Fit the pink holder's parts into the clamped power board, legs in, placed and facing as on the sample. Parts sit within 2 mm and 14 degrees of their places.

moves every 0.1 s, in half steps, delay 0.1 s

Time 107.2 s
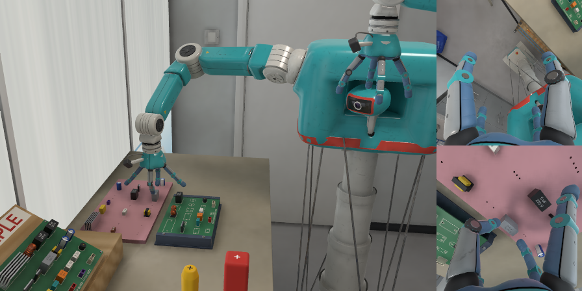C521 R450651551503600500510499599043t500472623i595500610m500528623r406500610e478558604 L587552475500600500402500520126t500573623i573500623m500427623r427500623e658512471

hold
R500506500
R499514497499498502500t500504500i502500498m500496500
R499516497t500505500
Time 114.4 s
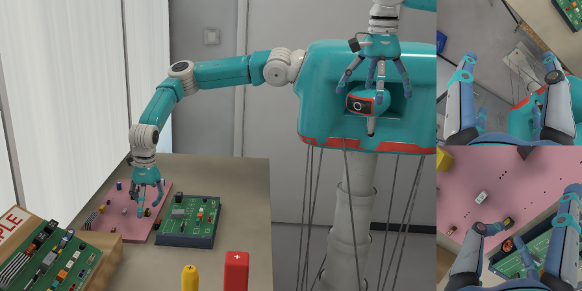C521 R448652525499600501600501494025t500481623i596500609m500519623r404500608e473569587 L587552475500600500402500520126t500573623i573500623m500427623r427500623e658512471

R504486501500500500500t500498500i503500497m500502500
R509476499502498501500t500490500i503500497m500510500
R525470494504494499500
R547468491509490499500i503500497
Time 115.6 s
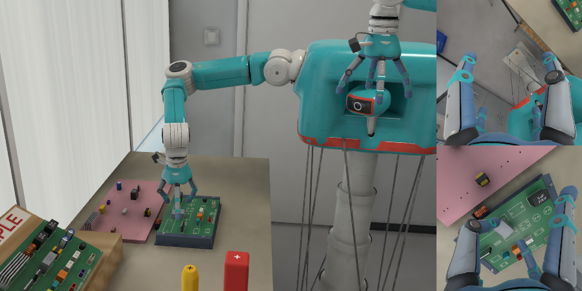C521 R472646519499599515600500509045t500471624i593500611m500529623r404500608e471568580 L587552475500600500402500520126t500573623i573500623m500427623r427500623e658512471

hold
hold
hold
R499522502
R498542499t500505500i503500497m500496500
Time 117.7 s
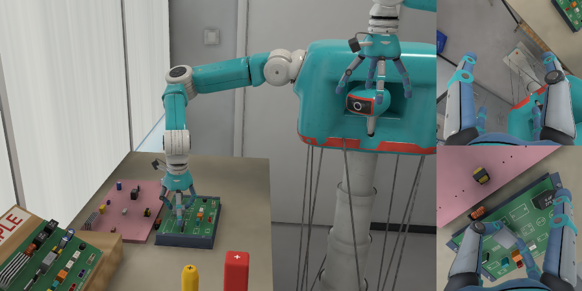C521 R472649519498599515599500516032t500478623i588500616m500524623r414500616e472572579 L587552475500600500402500520126t500573623i573500623m500427623r427500623e658512471

R527486507496414499500i499500500
R531494508494398498500
R533498509495392496500
R533500509496392494500
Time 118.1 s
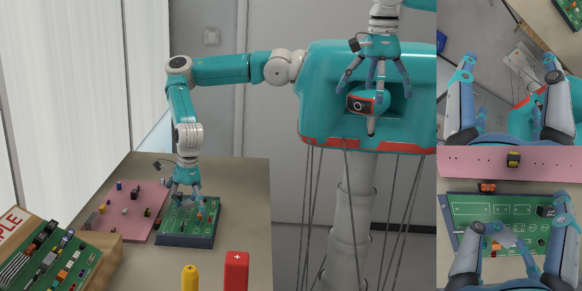C521 R478647520491599508569500573032t500478623i586500616m500524623r414500616e471564581 L587552475500600500402500520126t500573623i573500623m500427623r427500623e658512471

R533500509496392494500
R532500506498392493500
R532500506498390493500
R532500506500392494500
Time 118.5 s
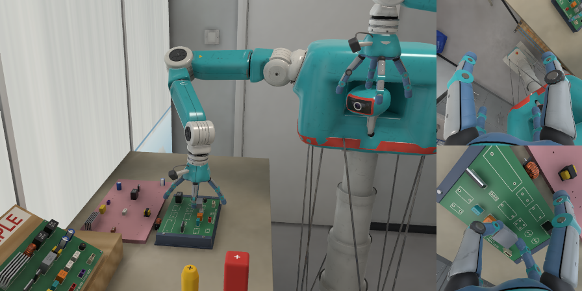C521 R485648521493600500493500600032t500478623i586500616m500524623r414500616e471558581 L587552475500600500402500520126t500573623i573500623m500427623r427500623e658512471

R531500508502392494500
R532502506502390494500
R532502506502392494500
R532502506503392497500
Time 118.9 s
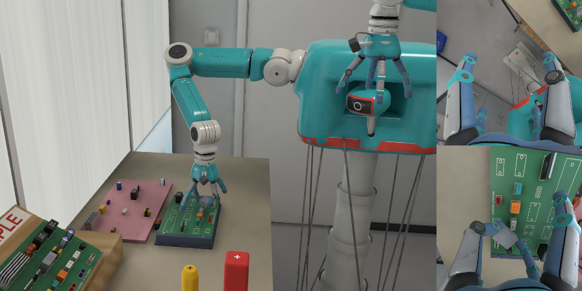C521 R492648523499600498423500563032t500478623i586500616m500524623r414500616e470555580 L587552475500600500402500520126t500573623i573500623m500427623r427500623e658512471

R532502506505392497500
R532504506504392499500
R532504506504390499500
R532506506506390502500
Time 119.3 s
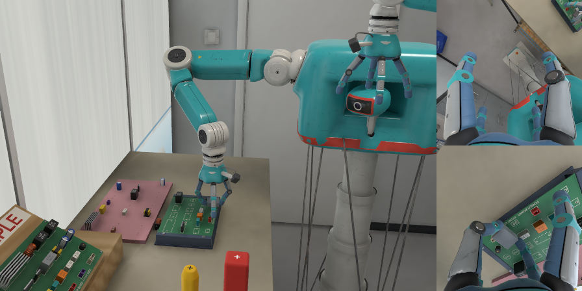C521 R499650524500600501401500487032t500478623i586500616m500524623r414500616e470557578 L587552475500600500402500520126t500573623i573500623m500427623r427500623e658512471

R532506506505392504500
R532506506503394503500
R530508506503398503500
R528510505503408503500
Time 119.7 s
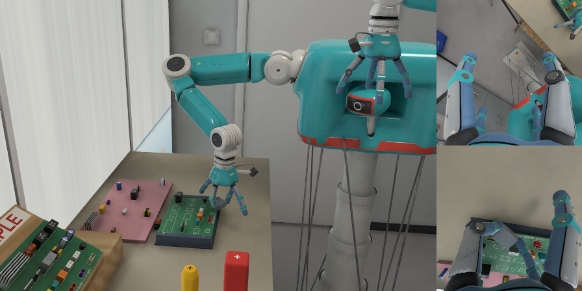C521 R505651525495600504441500419032t500478623i586500616m500524623r414500616e470563575 L587552475500600500402500520126t500573623i573500623m500427623r427500623e658512471

R523510506501424504500
R516514503499450502500
R508516503499472502500
R504510501500488500500
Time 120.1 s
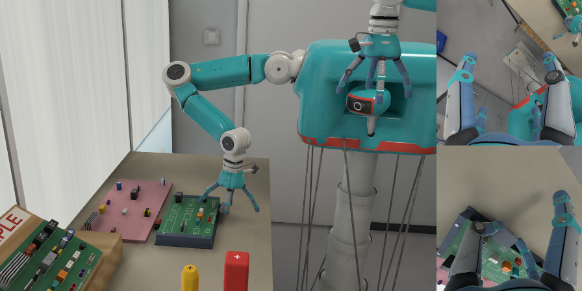C521 R509655526492600502486501401032t500478623i586500616m500524623r414500616e470568572 L587552475500600500402500520126t500573623i573500623m500427623r427500623e658512471

R501504503
R501498503500500500500
hold
hold
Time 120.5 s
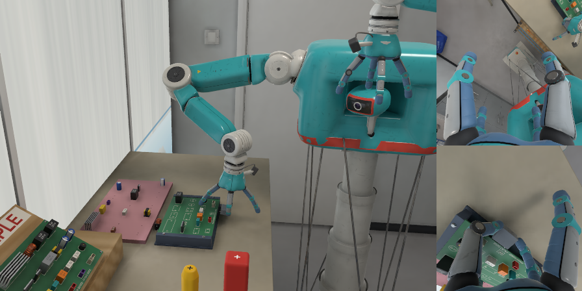C521 R510656526491600502490501401032t500478623i586500616m500524623r414500616e471570572 L587552475500600500402500520126t500573623i573500623m500427623r427500623e658512471

R500498500
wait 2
R497506501499500502500
R495514503
R495510503497500501500
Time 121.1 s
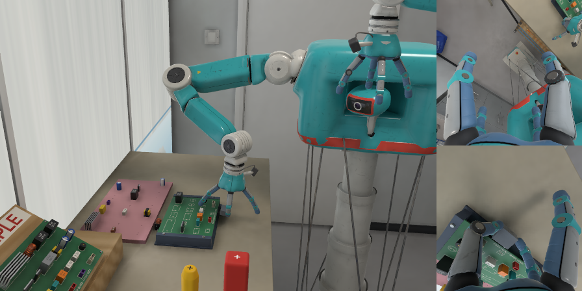C521 R509657526491600502489501401032t500478623i586500616m500524623r414500616e471570572 L587552475500600500402500520126t500573623i573500623m500427623r427500623e658512471

R496504501
R493500502
R493498502
R495494503
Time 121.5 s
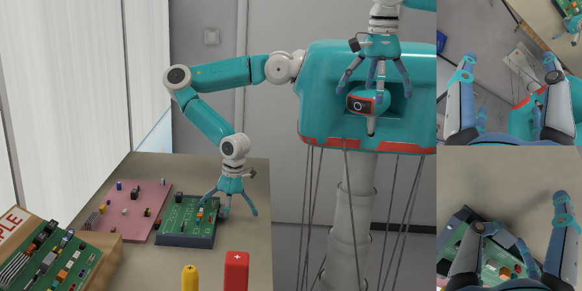C521 R508659526490600501489499401032t500478623i586500616m500524623r414500616e471571573 L587552475500600500402500520126t500573623i573500623m500427623r427500623e658512471

R497492501
R500488500
R500484500
R497480501
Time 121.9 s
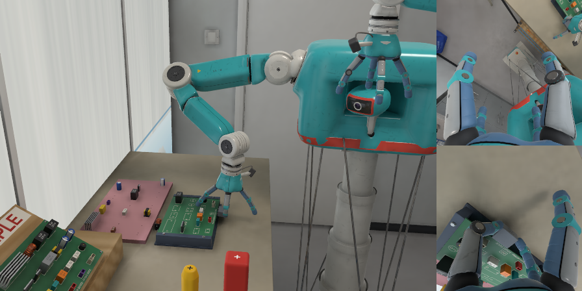C521 R508657526490600501489499401032t500478623i586500616m500524623r414500616e470569573 L587552475500600500402500520126t500573623i573500623m500427623r427500623e658512471

R496480501
R493484502
R490484503501500498500
R490486503
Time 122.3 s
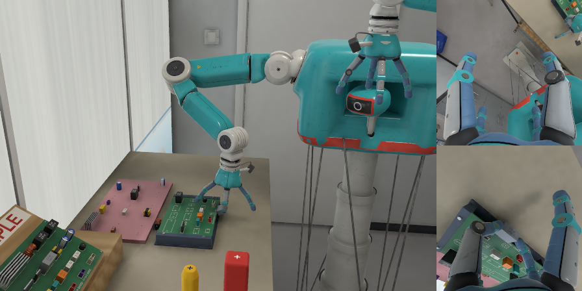C521 R507654526490600500489499401032t500478623i586500616m500524623r414500616e470565573 L587552475500600500402500520126t500573623i573500623m500427623r427500623e658512471

R489486502
R487488502
R484490503
R484492503
